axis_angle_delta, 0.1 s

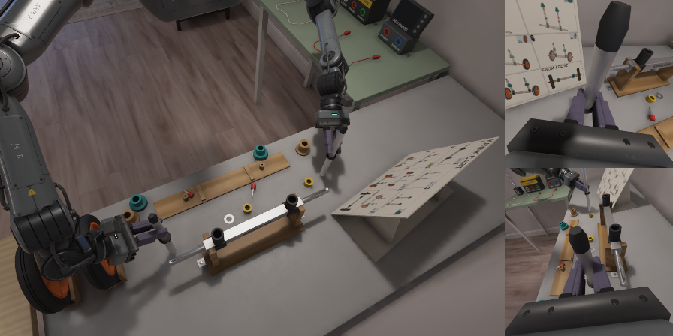R 545 -340 194, -7 86 -50, 100 8 -1, 19. L 529 216 152, 78 -37 -50, -42 -91 0, 19. Base. Camera 866 -291 885, -45 29 -84, 48 88 4

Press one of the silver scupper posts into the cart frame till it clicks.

right position: 0.6 0.9 3.8; rotation: -0.02 0.00 -1.00 2.3; gripper: 0.0
left position: 0.9 -1.7 3.4; rotation: -0.81 -0.04 -0.59 1.3; gripper: 0.0
base: 0.0 0.0 0.0
